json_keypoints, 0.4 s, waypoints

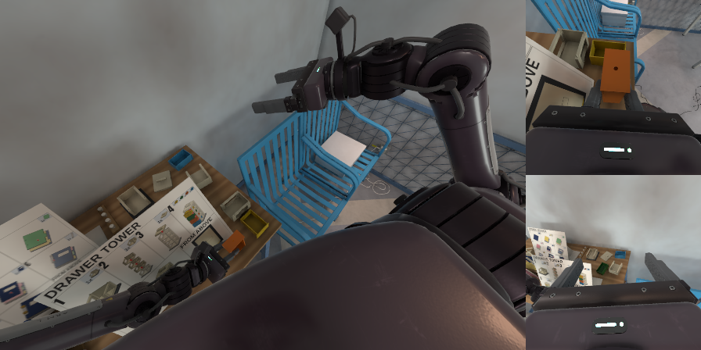R 446 -229 523, 72 57 -40, 62 -79 -2, 110. L 316 -19 86, 28 -72 -63, -93 -35 -1, 35. Base. Camera 117 -35 769, 50 -26 -83, -47 -88 0
{"right": {"points": [359.7, -297.4, 570.4, 405.6, -177.5, 524.2, 485.8, -279.8, 521.3]}, "left": {"points": [282.0, 68.0, 161.9, 289.8, -28.4, 85.9, 341.3, -8.9, 86.2]}, "base": [0.0, 0.0, 0.000]}

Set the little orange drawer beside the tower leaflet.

{"right": {"points": [359.9, -297.3, 570.2, 405.9, -177.4, 524.0, 486.1, -279.7, 521.3]}, "left": {"points": [281.5, 67.1, 154.5, 305.6, -23.1, 78.5, 324.5, -15.9, 78.6]}, "base": [0.0, 0.1, 0.000]}
